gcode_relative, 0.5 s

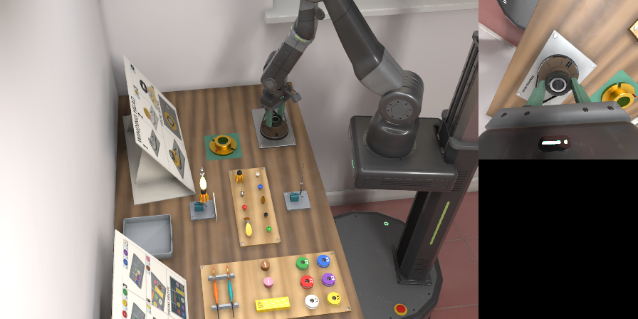R 417 -160 66, 0 0 -100, 63 78 0, 51. Camera 467 1254 1341, 3 -69 -72, -100 -5 0

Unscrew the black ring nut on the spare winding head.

G91 G1 X-0.4 Y0.4 Z0.4 A0.0 B-0.1 C64.1 S41.0
